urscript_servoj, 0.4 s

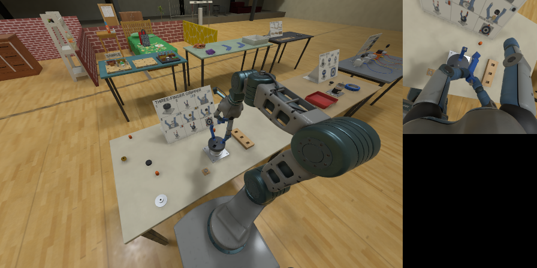R joints 73 -71 -18 116 5 60 103, 448 -186 280, 38 -5 -92, -31 -95 -7, 10, tips 0 -14 157, 100 0 155, 0 15 157, -98 0 155. Torso joints 531. Base. Head -24 47. Camera 13 131 724, 63 -28 -73, -40 -92 0
servoj([1.2702, -1.2393, -0.3173, 2.0188, 0.0848, 1.0492, 1.7921])
rq_move(239)
set_thumb([0.000, -0.014, 0.157])
set_index([0.100, 0.000, 0.155])
set_middle([0.000, 0.015, 0.157])
set_ring([-0.098, 0.000, 0.155])
set_torso([0.531])
set_base([0.000, 0.000, 0.0000])
set_head([-0.4123, 0.8123])

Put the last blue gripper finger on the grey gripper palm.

servoj([1.0965, -1.1921, -0.2060, 1.8508, 0.0096, 1.4353, 2.4973])
rq_move(255)
set_thumb([0.000, -0.004, 0.151])
set_middle([0.000, -0.003, 0.147])
set_base([0.000, 0.000, 0.0003])
